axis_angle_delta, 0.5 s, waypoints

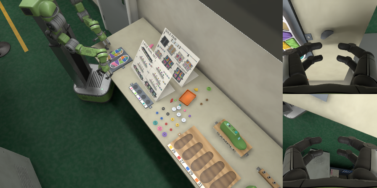R 398 -349 67, -8 -18 -98, 92 -40 0, 36, tips 18 -26 131, 18 26 131, -18 26 130, -18 -26 131. L 315 24 58, 17 14 -98, -65 76 -1, 36, tips 18 26 131, 18 -26 131, -18 -26 131, -18 26 131. Base. Camera 996 -1274 1593, -15 46 -88, 98 17 -8

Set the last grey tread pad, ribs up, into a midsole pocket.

right position: 0.0 0.0 0.0; gripper: 3.6; thumb: 0.0 -0.1 0.0; index: 0.0 0.0 0.0; middle: 0.0 0.0 0.0; ring: 0.0 0.0 0.0
left position: -0.7 0.4 -0.2; rotation: 0.08 0.10 0.99 4.7; gripper: 3.6; thumb: 0.0 0.1 0.1; index: 0.0 0.0 0.0; middle: 0.0 0.0 0.0; ring: 0.0 0.0 0.0
